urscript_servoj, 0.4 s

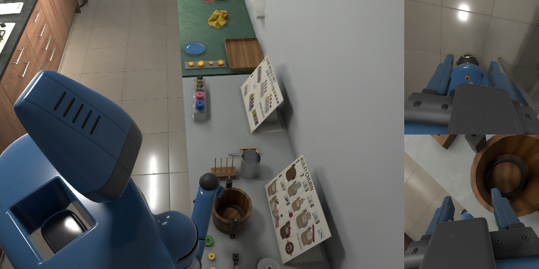R joints -30 10 115 0 -100 18, 490 21 227, 36 21 -91, 23 -96 -13, 63. L joints 50 5 100 0 -100 0, 339 525 95, 6 7 -100, 77 -64 0, 58. Torso joints 744. Base. Camera -145 -565 1587, 46 48 -75, 72 -69 0
servoj([-0.5243, 0.1749, 2.0082, -0.0002, -1.7485, 0.3169]) # right
rq_move(83) # right
servoj([0.8742, 0.0866, 1.7495, 0.0000, -1.7487, -0.0008]) # left
rq_move(98) # left
set_torso([0.744])
set_base([0.000, 0.000, 0.0000])

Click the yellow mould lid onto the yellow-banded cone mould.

servoj([-0.4743, 0.1622, 2.0271, -0.0041, -1.7628, 0.3379]) # right
rq_move(69) # right
servoj([0.8734, 0.0852, 1.7523, -0.0005, -1.7494, 0.0000]) # left
set_base([0.000, 0.000, 0.0001])
